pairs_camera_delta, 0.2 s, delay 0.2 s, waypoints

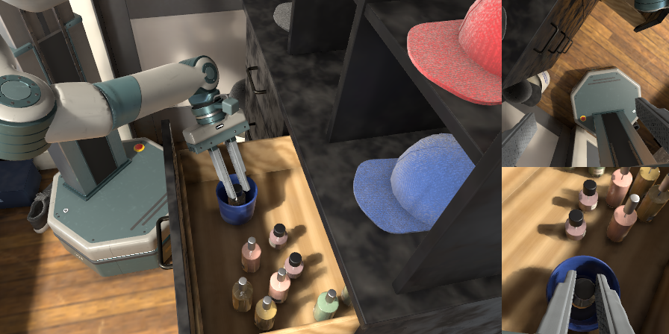R -29 48 875, 31 89 35, -82 43 -38, 25. L -164 -494 793, -2 64 77, -55 63 -54, 128. Camera 1564, 2 -64 -77

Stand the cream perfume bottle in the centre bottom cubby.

R: position x=+1 y=-47 z=-56 rotation rx=-0.5 ry=+0.1 rz=-0.1 grip=-25 | L: position x=+0 y=+0 z=+0 rotation rx=+0.0 ry=+0.1 rz=+0.0
